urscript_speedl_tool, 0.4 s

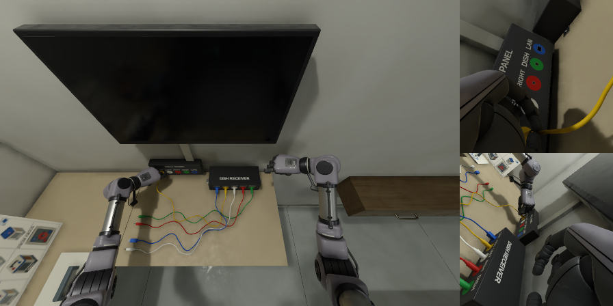R 188 612 325, -27 91 31, -95 -30 8, 10, tips 16 29 108, 22 64 109, 5 43 74, -11 40 66, -27 38 60. L -377 758 368, -3 87 49, -87 22 -44, 0, tips 13 -39 108, 21 -51 109, 5 -46 62, -12 -43 56, -28 -40 51. Base. Head 0 55. Camera 809, 0 82 57, 100 0 0

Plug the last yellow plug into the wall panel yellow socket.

speedl(in_tool([0.011, -0.002, 0.000, 0.00, 0.01, 0.00]), a=5) # right
rq_move(227) # right
set_thumb([0.000, 0.000, 0.000]) # right
set_index([0.000, 0.000, 0.000]) # right
set_middle([0.000, 0.000, 0.000]) # right
set_ring([0.000, 0.000, 0.000]) # right
set_little([0.000, 0.000, 0.000]) # right
speedl(in_tool([-0.012, -0.006, 0.003, 0.04, -0.08, 0.00]), a=5) # left
rq_move(255) # left
set_thumb([0.000, 0.000, 0.000]) # left
set_index([0.000, 0.000, 0.000]) # left
set_middle([0.000, 0.000, 0.000]) # left
set_ring([0.000, 0.000, 0.000]) # left
set_little([0.000, 0.000, 0.000]) # left
set_base([0.000, 0.000, 0.000])
set_head([0.00, 0.00])
